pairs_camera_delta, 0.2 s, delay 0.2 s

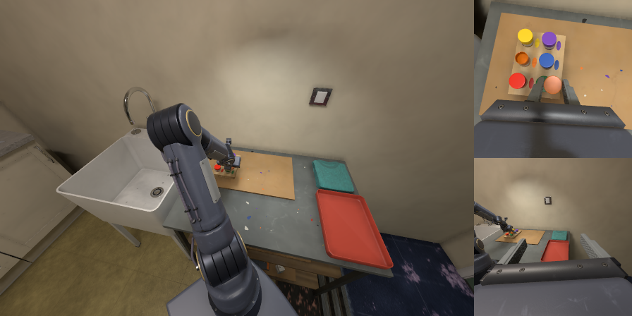R 463 285 105, 1 -60 80, 100 -3 -4, 110. L -31 39 863, 9 24 97, 99 12 -12, 36. Base. Head 56 43. Camera 1506, 0 -73 -68

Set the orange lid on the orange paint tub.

R: position x=-1 y=+0 z=+0 | L: position x=-66 y=-20 z=+22 rotation rx=+2.2 ry=-3.7 rz=-4.2 grip=-10 | base forward=+0 left=+0 turn_left=+0.0
